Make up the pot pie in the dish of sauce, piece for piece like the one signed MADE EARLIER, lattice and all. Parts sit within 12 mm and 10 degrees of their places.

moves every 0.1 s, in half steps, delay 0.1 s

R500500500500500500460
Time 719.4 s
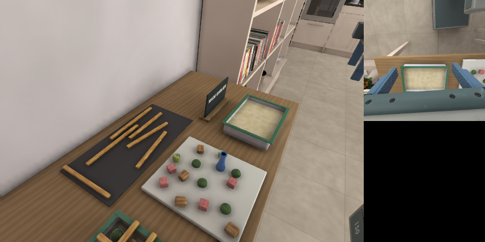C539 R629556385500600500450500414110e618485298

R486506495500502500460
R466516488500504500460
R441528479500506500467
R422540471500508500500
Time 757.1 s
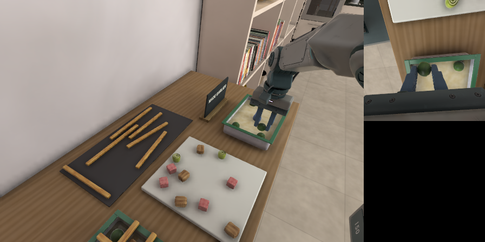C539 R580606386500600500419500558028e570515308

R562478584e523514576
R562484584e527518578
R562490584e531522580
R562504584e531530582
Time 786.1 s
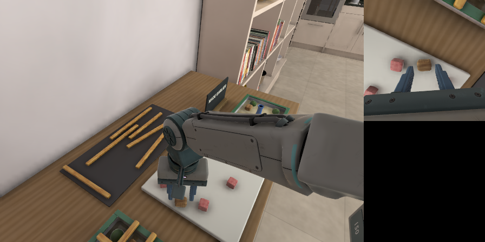C539 R508620323500600500400500505042e559524262

hold
hold
hold
R500516500
R500530500500500500497
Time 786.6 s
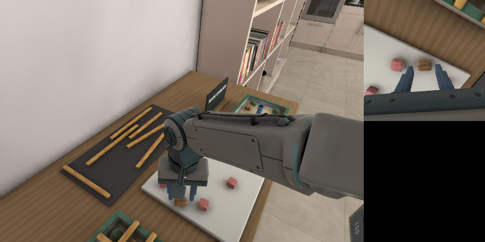C539 R508620323500600500400500505042e559524263

R500534500
R500524500
R500514500
hold
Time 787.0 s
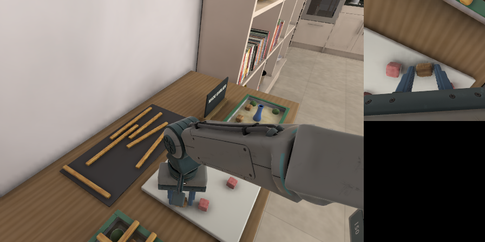C539 R508626323500600500400500505039e557527263

hold
R501498502500500500497
hold
R500500500500500500497
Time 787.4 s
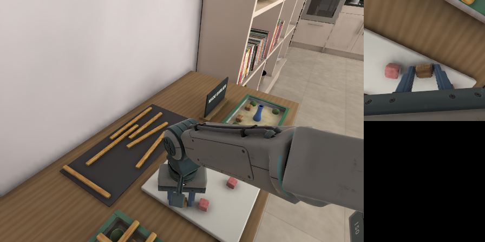C539 R508626323500600500400500505036e557527263

hold
R500500500500500500497
hold
R500500500500500500497
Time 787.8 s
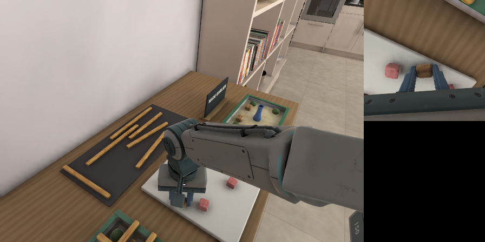C539 R508626323500600500400500505031e557527263

hold
hold
hold
R502474503
R509450508500498500500
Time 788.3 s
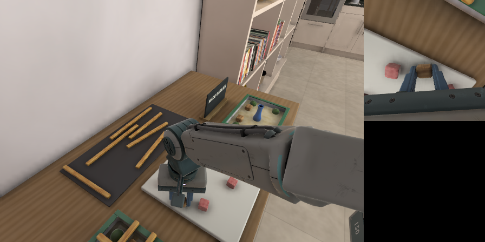C539 R508626323500600500400500505030e558526263

R533444530500490500500e523462513
R558456556500482500500e524460527
R573468575500478500500e523460543
R581478582500478500500e522464551
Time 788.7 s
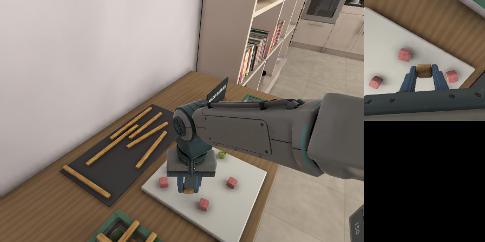C539 R516616331500600500400500496030e563518268

R582482581500476500500e521468554
R582484581500476500500e521470554
R582484581500476500500e521474557
R582484581500476500500
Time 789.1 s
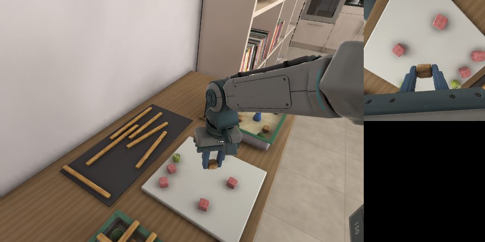C539 R534612348499600500402499478030e568511280

R579482580502476499500
R582482581502476499500
R582484581499474498500
R582484581499476498500e522492561
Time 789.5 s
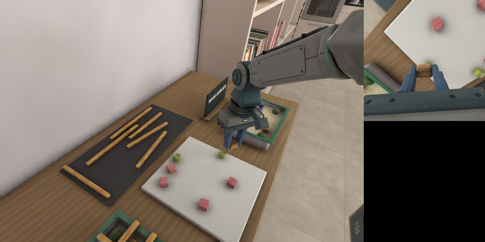C539 R552608365500600500408500461030e574506294

R579484580500476500500e521496560
R581484579500476500500e524496560
R582484581500476500500e528498562
R582484581502476499500e529502564
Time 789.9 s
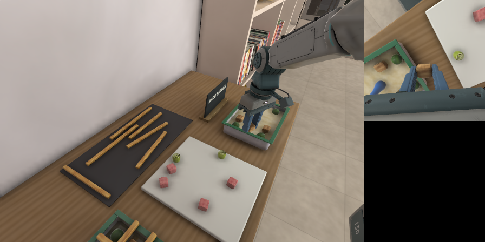C539 R569605382500600499416499445030e579506307

R581484579502476499500e529504564
R581484579500476500500e531508567
R582490581500476500500e532514568
R581502579500476500500e532520571
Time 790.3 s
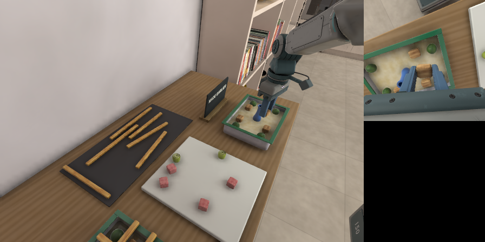C539 R586602399500600500428500431030e586508321

R573526572500478500500e526530573
R564550564503480500500e522538571
R547558547503486500500e514538557
R529552528500492500500
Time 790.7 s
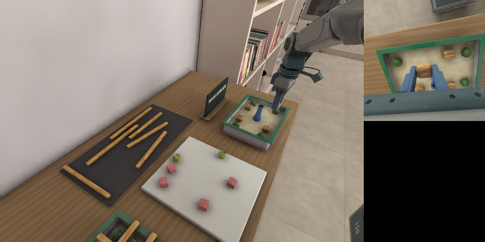C539 R601609414500600500439500420030e591515336

R513530513500496500500
R502512503
hold
hold
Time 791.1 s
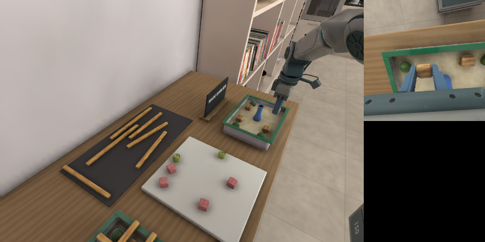C539 R604614416500600500442500419030e591517339

hold
hold
R502520499
R503538500
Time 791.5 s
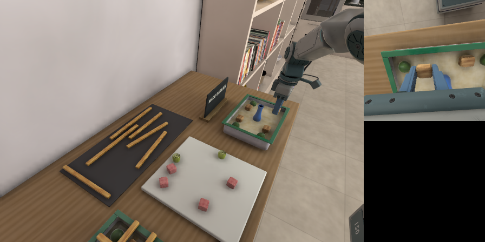C539 R604615416500600500442500419030e591518339

R501540502
R500530500
R500516500
R500506500500500500507
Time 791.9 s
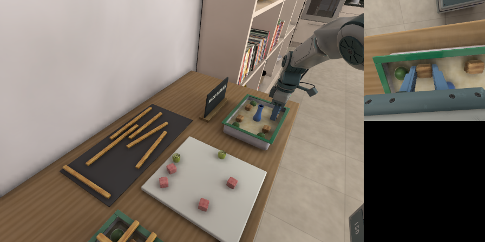C539 R604622416500600500442500419030e591520341

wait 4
R500500500
hold
hold
R500476500
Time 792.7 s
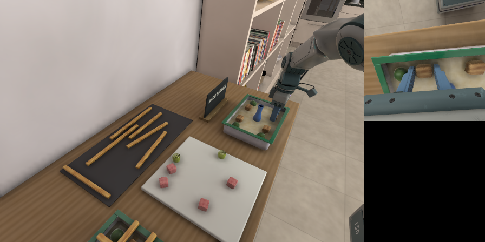C539 R604622416500600500442500419037e591520341

R497450500
R487426493502502499500
R471418479500504500497e493464455
R448428465500506500500e483466445
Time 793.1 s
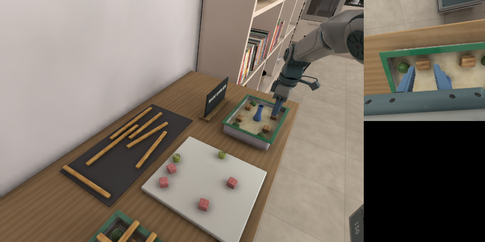C539 R602611415500600500441500419037e591514335

R428450452500508500500e475472441
R415476445500510500500
R409494441500512500500
R408506442500512500500
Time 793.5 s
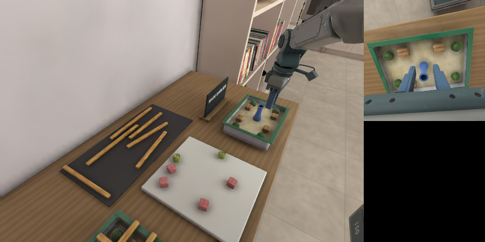C539 R587602405500600500436500423034e585509322

R408510442500510500500
R409514441498510501500e462506454
R411516440498510501500
R411518440499510498500
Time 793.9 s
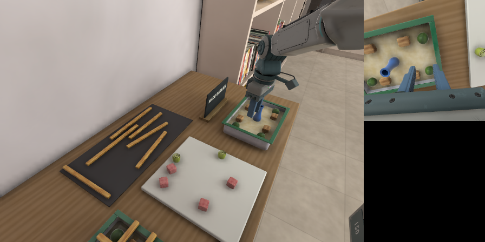C539 R567604393500600500430500429034e577510312

R409516441500512500500
R409516441500512500500
R409518441500510500500
R409518441500510500500e464522460
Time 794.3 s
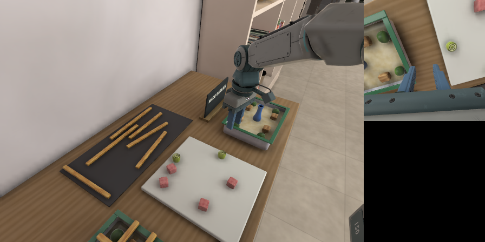C539 R548608380500600500424500435034e570513303

R409516441498510501500e464526460
R409516441498510501500
R411516443500512500500
R411516443501512502500
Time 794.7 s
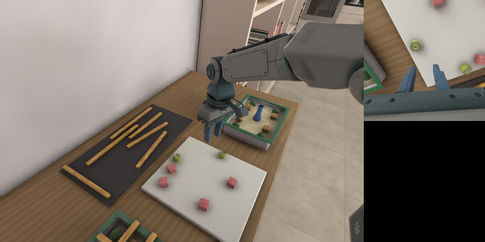C539 R528611368500600500419500441034e563518295

R411518440501510502500
R412518441500510500500e468538469
R419518447500510500500e469540473
R436524459498508501500e474538482
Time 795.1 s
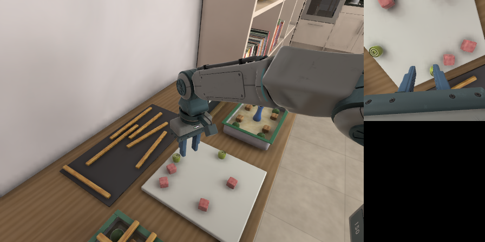C539 R509615356501600500415501448034e556526289

R455528471498504501500e480532490
R477520487e490518497
hold
hold
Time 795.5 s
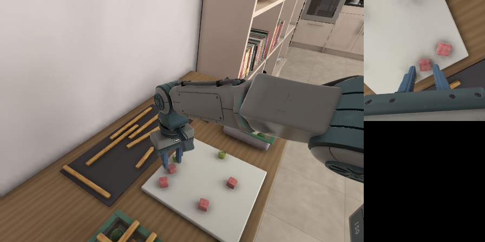C539 R501620350500600500413500450034e554531287

hold
R500500500500502500500
hold
R500508500
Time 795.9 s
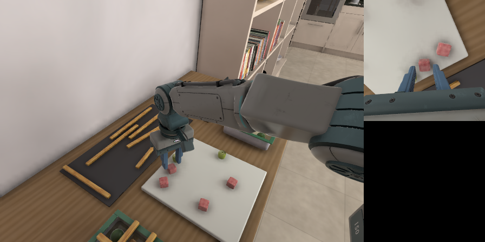C539 R501619351500600500413500451034e554530287

R500524500
R500534500500502500497
R500532500
R500520500
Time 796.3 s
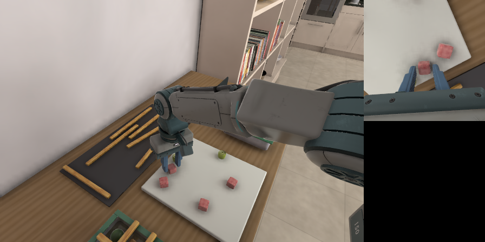C539 R501624351500600500412500452031e552533288

hold
hold
R500500500500500500497
hold
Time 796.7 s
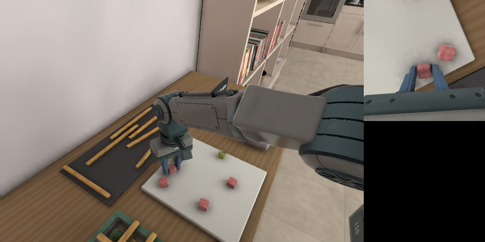C539 R501626351500600500412500452028e552533288

R500500500500500500497
hold
R501500502500500500497
hold
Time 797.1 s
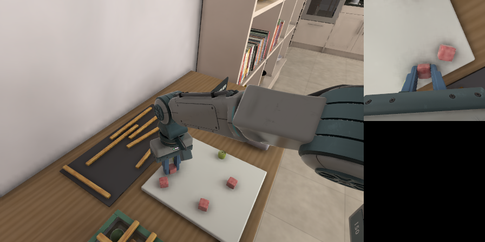C539 R501626350500600500412500452023e552533288

R500500500500500500497
hold
hold
R501476502
R505454506
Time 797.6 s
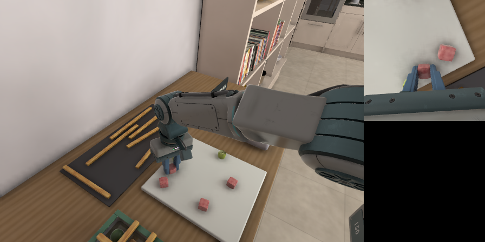C539 R501625351500600500412500452022e553533288

R525448523500496500500
R548458546500492500500
R564472564500488500500e520472530
R572484571500488500500e518478537
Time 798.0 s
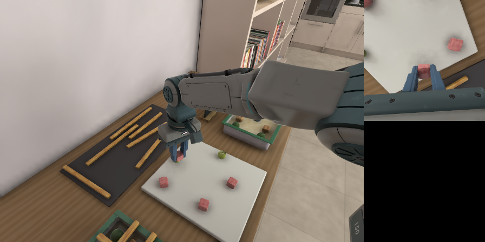C539 R510616359500600500415500447022e557526292

R574490574500488500500e520480543
R576492576500486500500e521484547
R576492576500486500500
R574492574500488500500
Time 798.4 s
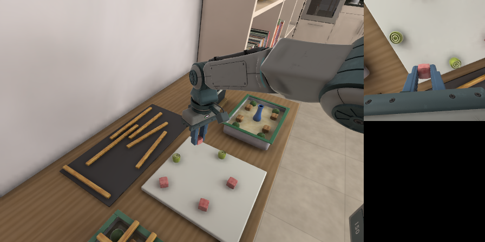C539 R526614375500600500421500439022e562522302

R576492573502488499500
R576492573502486499500
R574492574500486500500e523498553
R576494576500488500500e523504556
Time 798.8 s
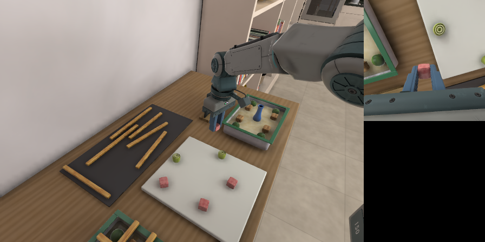C539 R542612390500600500427500432022e567520313

R576496573500488500500e525506556
R576496573500488500500
R574496574500488500500
R574498574502486499500
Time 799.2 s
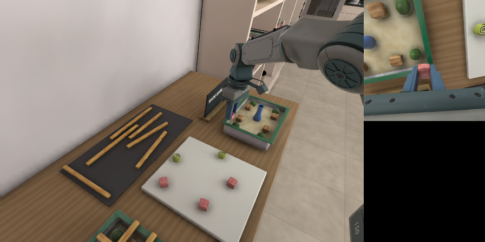C539 R558611406500600500433500425022e574522325

R573498572502486499500
R570500568500488500500
R556512553500492500500e523522546
R539520538500494500500e511522534
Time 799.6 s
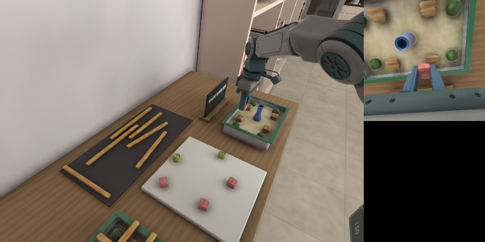C539 R573612420500600500440500420022e580525337

R519514518
hold
R500500500
hold
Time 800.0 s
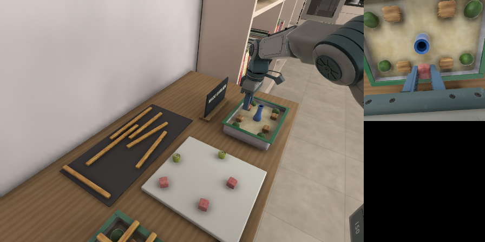C539 R575614422500600500441500419022e581527339

R500502500
R500520500
R497536500
R498540501
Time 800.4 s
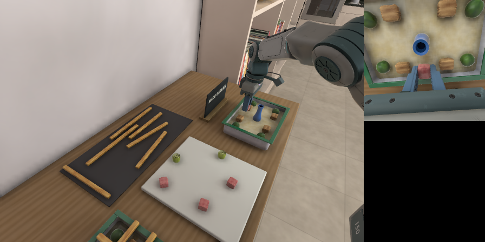C539 R575618422500600500441500419022e580529340

R500530500
R502516499
R500506500500500500507
hold
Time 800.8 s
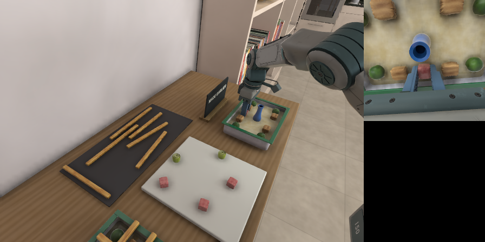C539 R575622422500600500441500419029e580530341

hold
hold
R499476498
R498454494
R488444474501508502500
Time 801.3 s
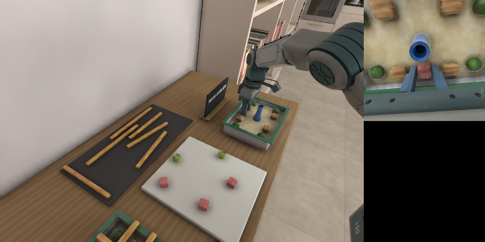C539 R575619422500600500441500419029e581528340

R475452448500518500505e484462447
R463472425500528500500e472464431
R455492411500534500500e467468424
R452502405500536500500e469470423
